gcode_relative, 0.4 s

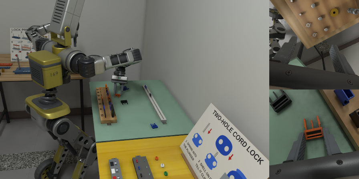R 381 -129 17, -41 -29 -87, -57 82 0, 36. L 381 410 223, 0 0 -100, 98 17 0, 70. Base. Camera -660 -1143 790, 69 57 -45, 66 -74 7

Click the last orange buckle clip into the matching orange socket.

T1 G91 G1 X0.4 Y0.8 Z6.8 A-0.1 B-0.2 C0.0 S25.5
